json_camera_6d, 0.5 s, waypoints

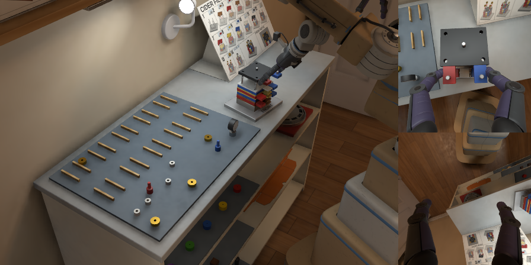R 575 -384 1461, 0 79 62, -86 32 -40, 126, tips 0 -74 146, 0 74 147. L 233 -184 1414, -40 43 81, 69 -45 57, 76, tips 0 47 146, 0 -46 146. Base. Camera 871, 0 -78 -62
{"right": {"position": [0.575, -0.384, 1.461], "rotation": [0.517, 0.528, -0.673, -0.856, 0.322, -0.404], "gripper": 0.126, "thumb": [0.000, -0.074, 0.146], "index": [0.000, 0.074, 0.147]}, "left": {"position": [0.233, -0.184, 1.414], "rotation": [-0.609, -0.785, 0.115, 0.686, -0.448, 0.573], "gripper": 0.076, "thumb": [0.000, 0.047, 0.146], "index": [0.000, -0.046, 0.146]}, "base": [0.000, 0.000, 0.000]}

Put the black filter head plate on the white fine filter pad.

{"right": {"position": [0.574, -0.384, 1.461], "rotation": [0.517, 0.529, -0.673, -0.856, 0.322, -0.405], "gripper": 0.126, "thumb": [0.000, -0.074, 0.146], "index": [0.000, 0.074, 0.147]}, "left": {"position": [0.232, -0.181, 1.416], "rotation": [-0.616, -0.778, 0.123, 0.688, -0.454, 0.566], "gripper": 0.062, "thumb": [0.000, 0.002, 0.133], "index": [0.000, 0.015, 0.121]}, "base": [0.000, -0.001, 0.000]}
